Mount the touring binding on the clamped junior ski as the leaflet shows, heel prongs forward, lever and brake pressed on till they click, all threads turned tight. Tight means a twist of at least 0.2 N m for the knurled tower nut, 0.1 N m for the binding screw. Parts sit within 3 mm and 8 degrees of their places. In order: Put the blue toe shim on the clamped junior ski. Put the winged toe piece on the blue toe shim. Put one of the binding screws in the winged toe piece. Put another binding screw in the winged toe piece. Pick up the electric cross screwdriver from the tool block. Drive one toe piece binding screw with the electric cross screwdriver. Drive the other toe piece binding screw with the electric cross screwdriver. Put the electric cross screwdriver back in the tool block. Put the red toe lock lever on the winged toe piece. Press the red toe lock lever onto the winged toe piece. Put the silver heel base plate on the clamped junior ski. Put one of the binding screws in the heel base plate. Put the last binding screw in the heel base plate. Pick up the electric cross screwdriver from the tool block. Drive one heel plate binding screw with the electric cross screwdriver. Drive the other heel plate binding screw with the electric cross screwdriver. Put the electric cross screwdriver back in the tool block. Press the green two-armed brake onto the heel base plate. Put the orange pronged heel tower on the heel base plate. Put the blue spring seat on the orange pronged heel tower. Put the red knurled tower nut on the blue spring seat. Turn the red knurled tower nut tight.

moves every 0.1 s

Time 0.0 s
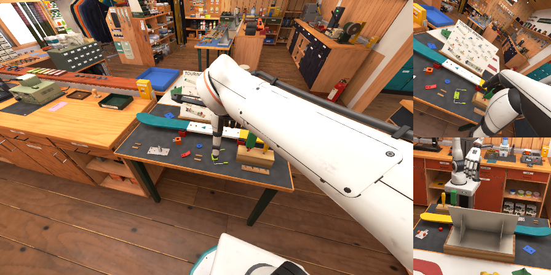C545 R514596348500600501536499593136t521485675i530648677m506649678r482650673l460647646e556536224

R501499500
B501503500
R501500499 B503509500
B506518500
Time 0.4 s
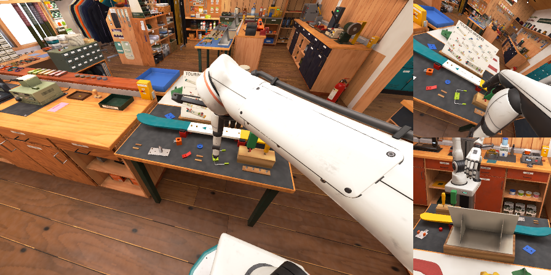C545 R514596348500600501536499593136t521485675i530648677m506649678r482650673l460647646e555536225

B509527500
B511536500
B513543500
B516550500
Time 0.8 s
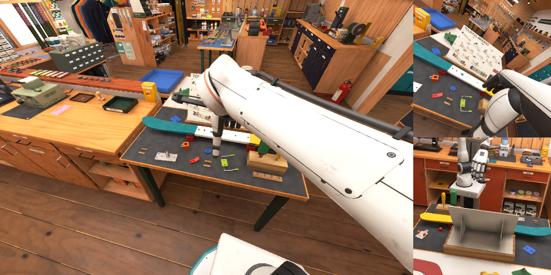C545 R514596348500600501536499593136t521484675i530648677m506649678r482650673l460647646e558536223

B518555500
B519559500
B520562500
B521564500
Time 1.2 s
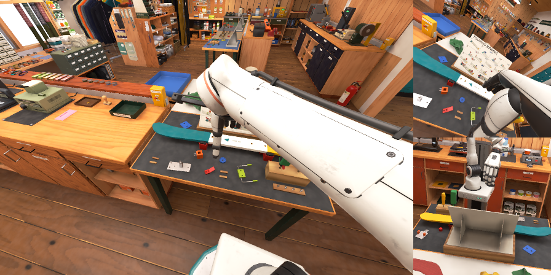C545 R514596348500600501536499593136t521484675i530648677m506649678r482650673l460647646e559536222

B521564500
B520564500
B519561499
B519559499
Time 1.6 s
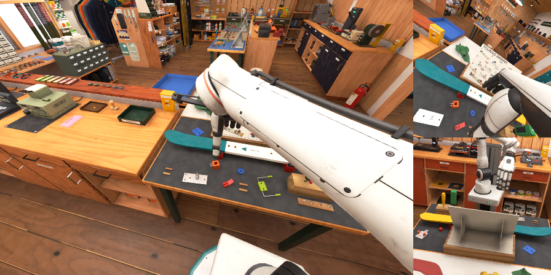C545 R514596348500600500536499593136t521484675i530648677m506649678r482650673l460647646e559536222

B518554500
B515548500
B513541500
B511533500
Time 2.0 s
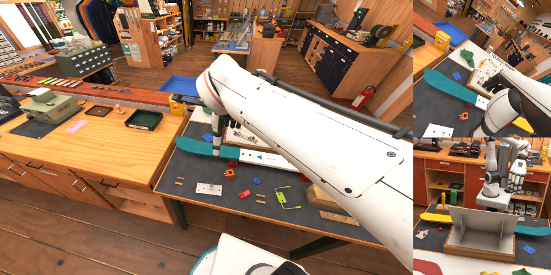C545 R514596348500600500536500593136t521484675i530648677m506649678r482650673l460647646e558536223

B508524500
B505516500
hold
hold
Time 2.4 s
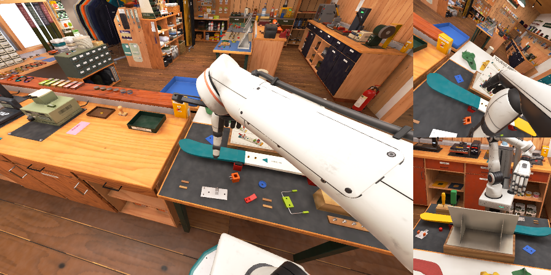C545 R514596348500600500536500593136t521484675i530648677m506649678r482650673l460647646e556536224

hold
hold
hold
Rm500499500
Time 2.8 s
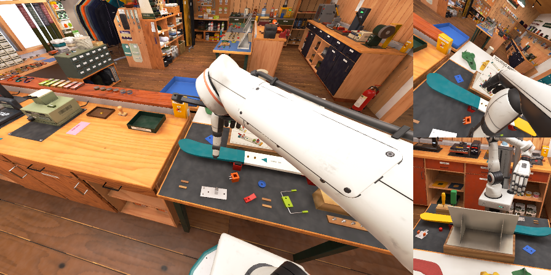C545 R514596348500600500536500593136t521484675i530648677m506649678r482650673l460647646e556536224

Ri498500500m500483501r500491501l500499501
Ri495500500m500438481r500454496l502475509
Ri493500499m502419447r502414462l507431500
Ri494500499m503437436r503423433l510412463
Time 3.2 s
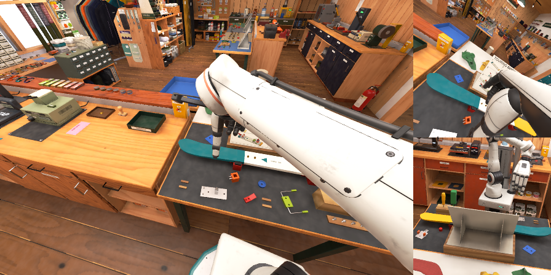C545 R514596348500600500536500593112t521484675i525648677m506587658r483599666l463617655e556536224

Rm503474453r503459429l507439435
Rr501491459l503478442
Rm501498491r501499486l500500472
Rm500500494r500500497l501500495
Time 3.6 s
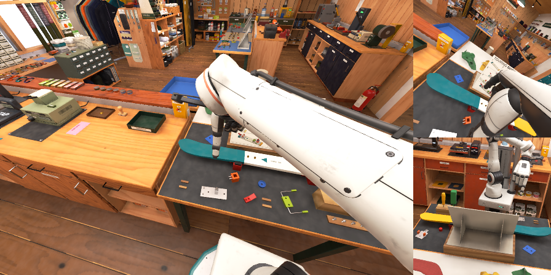C545 R514596348500600500536499593099t521484675i522648676m509561609r486557596l469555587e556536224

Rr500500498l501500497
hold
hold
hold
R501503512500502501500t500502501i500491502
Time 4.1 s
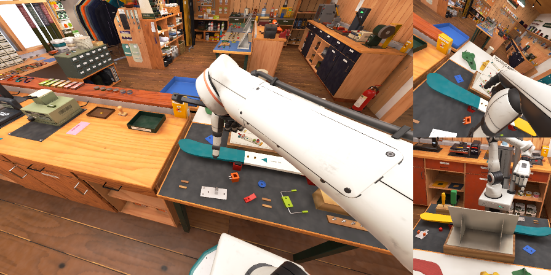C545 R514596349500600501537499593099t521484675i522648676m509562606r486557594l470555585e556536224

R500508525501504502500t500507501i500485502
R498519535501506503500t500512502i500482502
R497528538502507504500t500514501i500486500
R497535539503508504500i500488500
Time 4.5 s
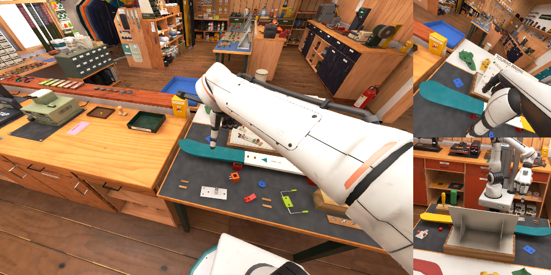C545 R512606364495600501545501589075t522499679i522627678m509562606r486557594l470555585e549533236

R496535538504509504500i500488500
R495535538504509504500t499503498i499487500
R495536538504508504500t500508500i500488494
R496537538504508504500t500511500i500488487
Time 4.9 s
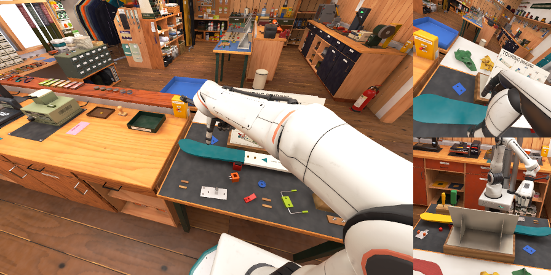C545 R510622381490599506556501583059t521505677i522610675m509562606r486557594l470555585e542533252

R496536537504509504500t500512500i500495491
R496535537505509503500t500510500i500497491
R496537537505509503500t500509499i500498495
R496537536505508503500t500510493
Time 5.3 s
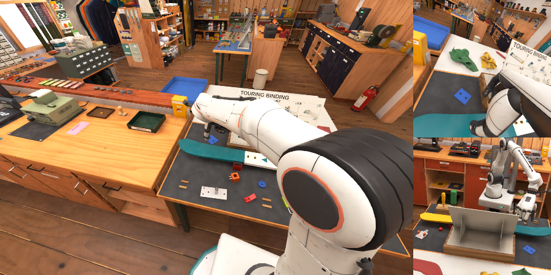C545 R508638398487598511566501575043t522518676i522604663m509562606r486557594l470555585e535538270

R497537536505508504500t500511486
R497537536505509504500t499505491
R498538535505509503500t500504490
R499539534505508502500t500503501i501496499m500500498r500501499l500501498
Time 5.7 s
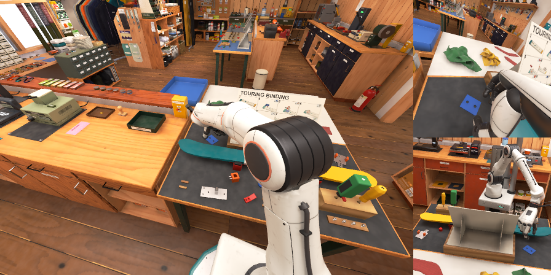C545 R506655414484597517575501566034t522528663i522604662m509562606r486557594l470555585e529547288

R500539530504506502500t500500499i500501500m500500499l500500499
R501533520503504502500t500500498i500501500
R501525510m500500501
R501512503r500500501
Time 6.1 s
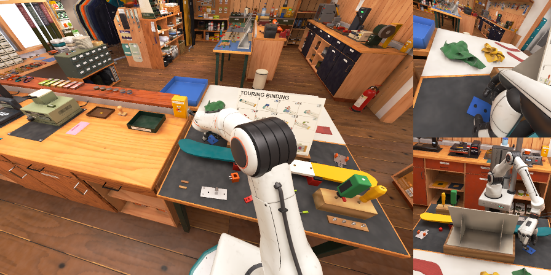C545 R506668422483596520578501563033t522529662i522604662m509562605r486557593l469555584e525556299

R501504500
R500498499
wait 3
R501498499
hold
R501498498
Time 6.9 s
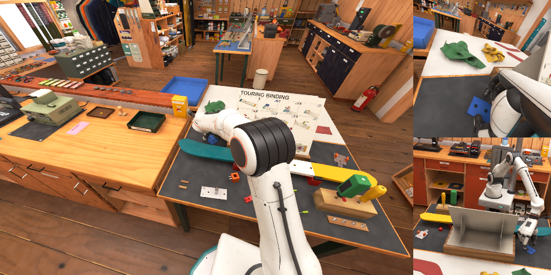C545 R506669422483596521578500563033t522529661i522604662m509562606r486557594l470555584e525556300

hold
hold
hold
R500507499
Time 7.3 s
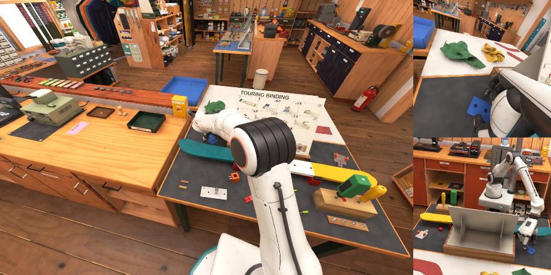C545 R506669422483596521578500563033t522529661i522604662m509562606r486557594l470555584e525556300

R500514500
R500515500
R500510499501500500500
R500504498
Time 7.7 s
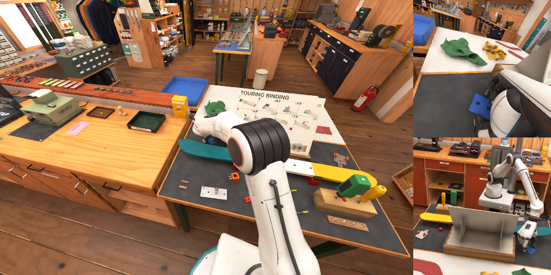C545 R506674423483596522578500563033t522529660i522604662m509562606r486557594l470555584e524558302

Rt502504494
hold
Rt501504495
Rt500502499
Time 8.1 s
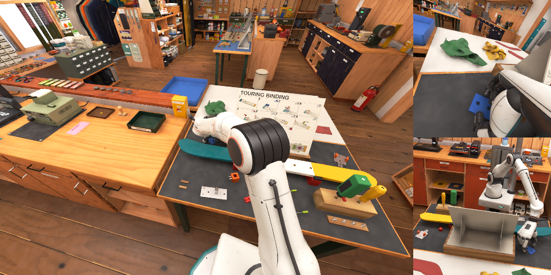C545 R506674423483596522578499563029t524533655i522604661m509562606r486557594l470555584e524558302

Rt499499502i499500500
Rt499501503i500496499m500500498r500500498l501501499
Rm500500496r500500496l501501497
Rt500502500i501495498m500500495r500500496l501501497
